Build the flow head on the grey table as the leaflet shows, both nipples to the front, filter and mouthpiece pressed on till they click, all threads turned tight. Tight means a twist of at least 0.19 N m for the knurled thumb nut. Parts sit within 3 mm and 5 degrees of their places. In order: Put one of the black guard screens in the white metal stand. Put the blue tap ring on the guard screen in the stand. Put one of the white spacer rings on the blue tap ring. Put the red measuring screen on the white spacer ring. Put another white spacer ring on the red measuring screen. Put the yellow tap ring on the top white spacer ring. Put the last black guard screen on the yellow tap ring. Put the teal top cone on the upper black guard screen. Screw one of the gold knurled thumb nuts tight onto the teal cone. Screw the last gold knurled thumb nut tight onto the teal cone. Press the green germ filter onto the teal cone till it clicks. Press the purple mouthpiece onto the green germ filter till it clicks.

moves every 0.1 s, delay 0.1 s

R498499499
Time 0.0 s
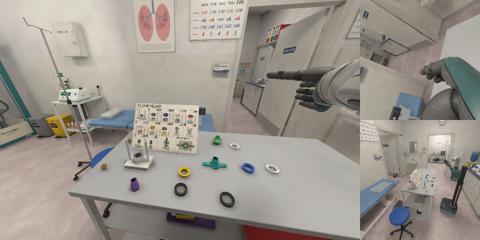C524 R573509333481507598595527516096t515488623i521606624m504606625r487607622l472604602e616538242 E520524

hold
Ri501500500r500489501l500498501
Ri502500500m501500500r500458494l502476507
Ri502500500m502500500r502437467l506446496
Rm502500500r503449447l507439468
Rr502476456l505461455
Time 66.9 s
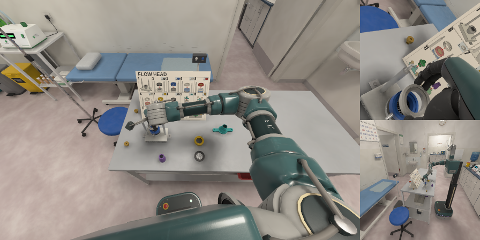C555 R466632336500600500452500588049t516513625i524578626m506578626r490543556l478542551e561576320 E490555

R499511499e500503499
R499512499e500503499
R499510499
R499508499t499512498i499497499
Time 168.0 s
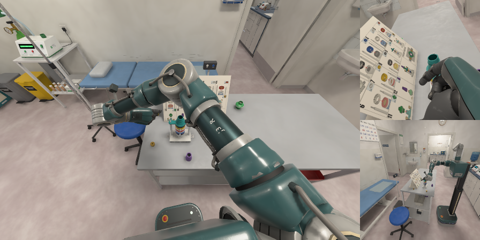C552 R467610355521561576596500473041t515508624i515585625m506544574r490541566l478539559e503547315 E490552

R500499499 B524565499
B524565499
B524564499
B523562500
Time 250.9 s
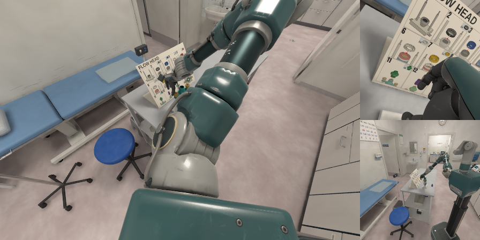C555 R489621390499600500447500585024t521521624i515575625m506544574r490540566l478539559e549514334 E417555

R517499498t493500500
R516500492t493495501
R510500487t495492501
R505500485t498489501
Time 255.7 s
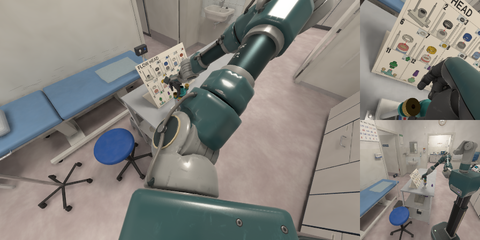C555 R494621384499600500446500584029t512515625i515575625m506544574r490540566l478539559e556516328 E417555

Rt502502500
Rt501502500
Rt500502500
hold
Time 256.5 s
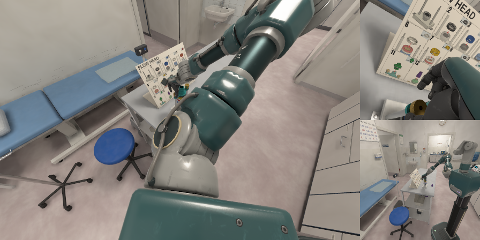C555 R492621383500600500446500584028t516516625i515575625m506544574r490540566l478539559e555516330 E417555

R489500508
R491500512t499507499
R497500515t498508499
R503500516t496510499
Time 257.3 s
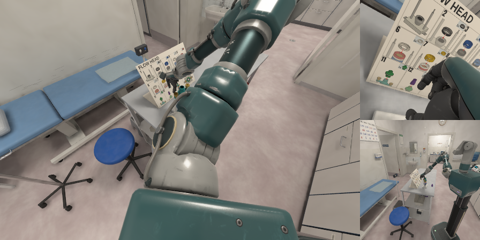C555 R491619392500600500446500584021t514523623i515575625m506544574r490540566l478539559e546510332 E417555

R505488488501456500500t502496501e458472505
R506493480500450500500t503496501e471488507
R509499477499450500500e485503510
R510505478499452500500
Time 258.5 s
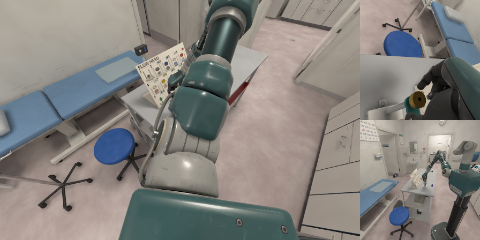C555 R496622381500600500401500483026t515519625i515575625m506544574r490540566l478539559e532509340 E417555

hold
R499499500500501500500t500507500i500495500
Rt500512500i500490500
R500500500500502500500t500513500i500489500
R500500500t500511500i500488500
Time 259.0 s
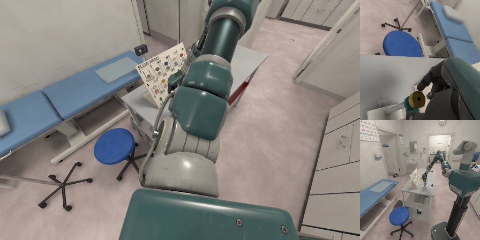C555 R496621381500600500401500484014t515527625i515569625m506544574r490540566l478539559e532509340 E417555

Rt500502499i500498499
R500500499501503500500t501509497i502490497m500500498r500500498l501500499
R500500499501511500500t502517493i503483493m500500497r500500497l501500497
R500499499500518500500t502520493i503480493
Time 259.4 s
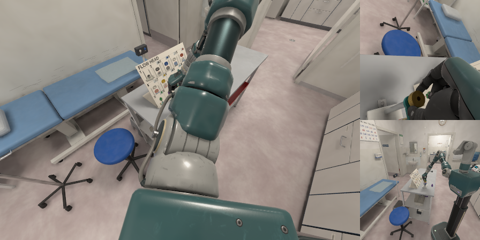C555 R496622382500600500401500489009t515530624i516566625m506544573r490540565l479539559e533509339 E417555

R500499498500524500500t502521493i503480493m500500497r500500497l501501497
R500499499500526500500m500500497r500500497l501501497
R499499499500528500500m500500497
R499499499500528500500t505520493m500500497r500500497l500500498
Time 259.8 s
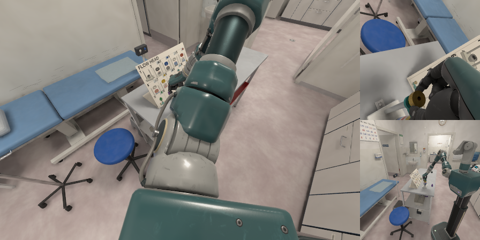C555 R496622381500600500403500522008t512531624i517565625m506544569r490540561l479540555e538506335 E417555

R499499499500527500500
R500499500500525499500t507521493m500500497r500501497l500500498
R500499499500517499500
Rt509521493m500500497l500501498
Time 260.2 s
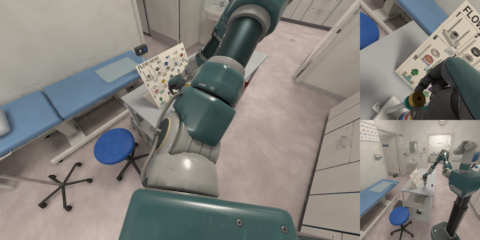C555 R496622382500600499417500556008t512531624i518564625m506544566r490541558l479540553e545507331 E417555

hold
Rm500501498r500501499l500501499
Rt507516495i500486495
R500498499t502506499i500495499m500500501
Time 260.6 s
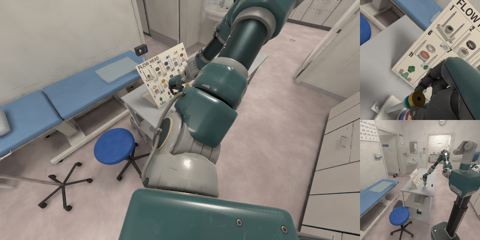C555 R496622381500600500419500558009t512530624i518564625m506544563r490541557l478541551e546507330 E417555

Rt499500500i500501500r500499501l500499500
Rt500499500i501501500
Rt500498500i500502500
Rt500498500i500502500
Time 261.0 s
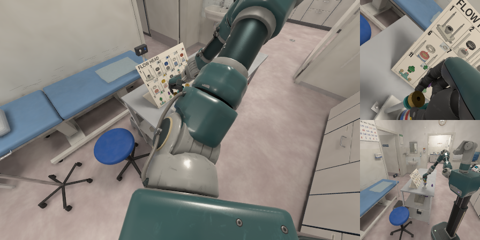C555 R496621382500600500419500558012t512529624i518567625m506544564r490541557l478540551e545507330 E417555

R499499499500498500500t500496500i500503500
R498499498501486500500
R498500498501472500500t501496500m500499502r500500502l501500502
R499501498500464500500t502497500i498500500m500499506r500500504l501499505
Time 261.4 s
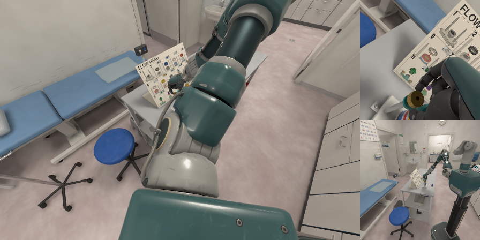C555 R496621382500600501409500541017t512525624i518570625m506544565r490541558l478540552e540505333 E417555

R500501498499463500500t503498500i498501500m500500506r500499504
R500501498499464500500i498501500m500500506r500498503
R500500498500466500500m500500504r500499503l500500502
R500500498500478500500m500500503l500500502
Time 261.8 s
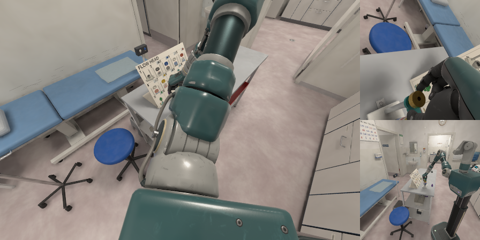C555 R496622381500600500400500491019t514523624i516571625m506543572r490539563l479539556e532508339 E417555

hold
Rr500500502l500500502
hold
Rt501502500i500498500m500500501r500501502
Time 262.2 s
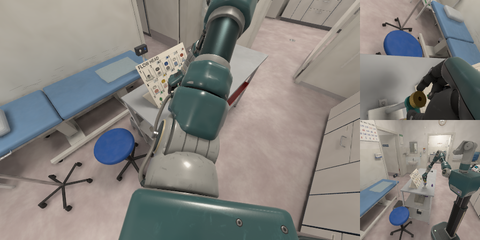C555 R496622381500600500401500484019t515523624i515571625m506543574r490539565l478539559e531509340 E417555

R499499500t501508500i500492500
R499499501500501500500t500511500i500489500
Rt500503500i500495500
R500500500500502500500t500508498i501491497m500500499r500500499
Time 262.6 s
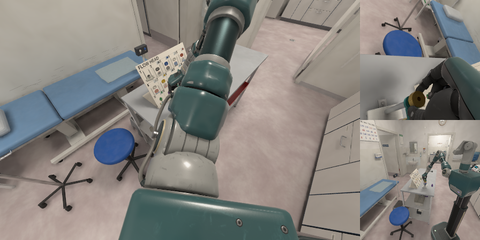C555 R496621381500600500401500485010t515529625i515566626m506543574r490540566l478539559e531509340 E417555

Rt502521492i503478491m500500497r500500497l501501498
R500500499500502500500t504533485i506468484
R500499499501505500500m500500497r500500497l501501497
R500499499501508500500t504534485i507467484m500500497r500500497
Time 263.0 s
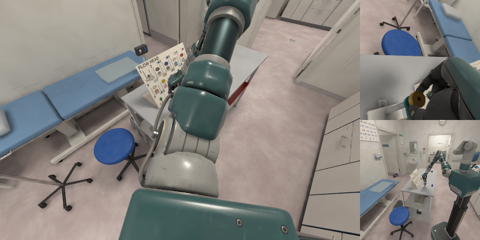C555 R496622381500600500401500489008t515531624i515564625m507543571r491540563l479540557e531509340 E417555

R500499499500510500500m500500497l500500498
R500499500500512500500i506467485m500500497r500500497l500500498
R500499500500514500500
R500499500500514500500t507534485m500500497r499500497l500500498
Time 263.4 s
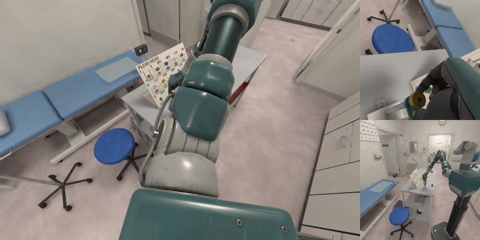C555 R496622381500600500400500505008t512531624i517564625m507543568r491540560l479540554e533507338 E417555

R500499500500514500500
R500499500501514500500t509534485m500500497r500501498l500501498
R500499500501514500500
R500499500500514500500
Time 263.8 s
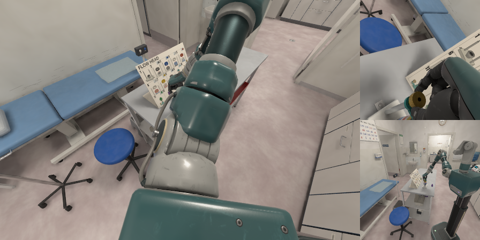C555 R496622381499600500403500524007t510531623i518563625m507544565r490541558l479541552e536506336 E417555

R500499500500514499500t512534484m500501498r499501499l500501499
R501499500500513499500
R501499500501509500500t514534484
Rr500501499
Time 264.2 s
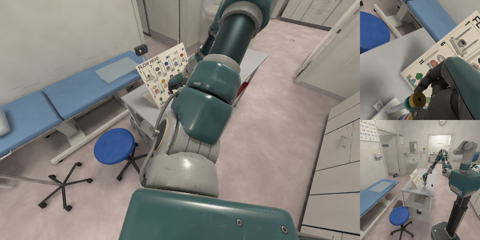C555 R496622381500600500408500539008t510531623i518563625m507544563r490541557l478542551e539505334 E417555

hold
Rt515534484i504468484m500501500r500502499
R500499500500501499500
R500499500500505499500
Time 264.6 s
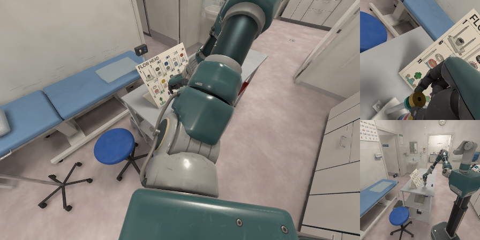C555 R496622381500600500408500540009t512531624i517564625m507545563r490543556l478542551e540505334 E417555

R500500500500510500500
R500499500500512500500
R501499500500512500500t514535484i505469486
hold
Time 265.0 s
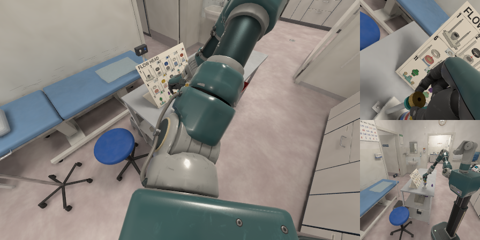C555 R496622381500600499415500552009t512530624i516563625m507545563r490543556l478542551e543506332 E417555

R500499500501504500500
hold
hold
Rt512527490i503476490
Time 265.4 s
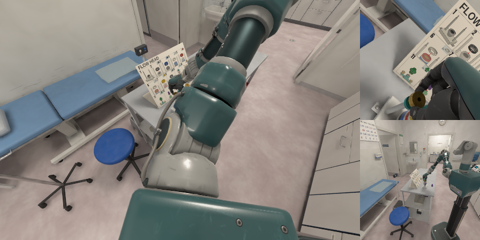C555 R496622382499600500416499554009t512530624i516564625m507545563r490543556l478542551e544507331 E417555

R500498500t505510498i501491498
Rt500499500i501500500
Ri501501500
Rt498498500i500502500
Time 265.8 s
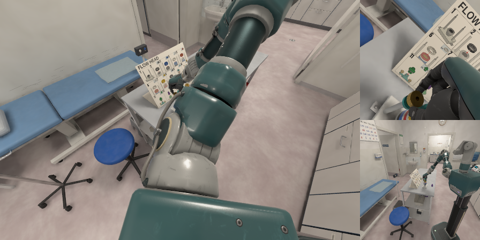C555 R496621382500600500416500555012t513528624i516566626m507545563r490543556l478542551e544506331 E417555

Rt499498500i500502500
Rt500493500i500505500m500499502r500499501l500499501
Rt502493500i500507500m500499505r500499502l500500503
Rt502495500i499504500m500500506r500498506l500499504
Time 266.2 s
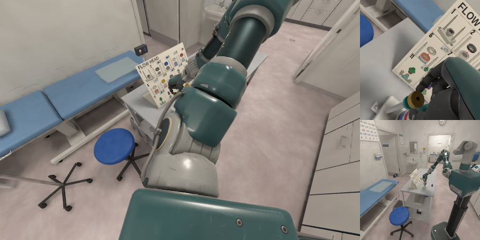C555 R496621382499600500416499555020t512523624i516571626m507544565r490542557l478542552e544506331 E417555

R500498499t502499500m500500506r500499504l501498506
R500487499t501495500i499505500m499500506r500497504
R499475499t501489500i500511500m499499505r500498504l500500502
R499469498t501486500i500514500m500500502l500500502
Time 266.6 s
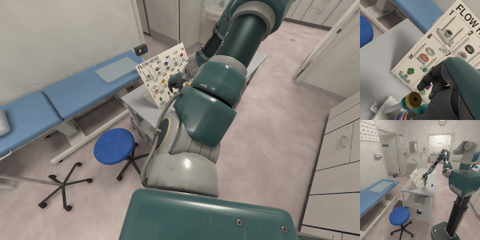C555 R496616382500600500416499555029t514517624i515577626m506544573r490539563l478540558e541501328 E417555

R499472498m500499501
R499483499m500500501r500501501
Rr500501501l501499501
Rr500501501
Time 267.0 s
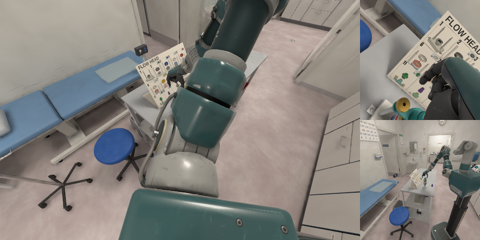C555 R496609382500600500416500555043t515507624i515587626m506544574r490540565l478539559e537495326 E417555

R500500499
hold
hold
R499499498
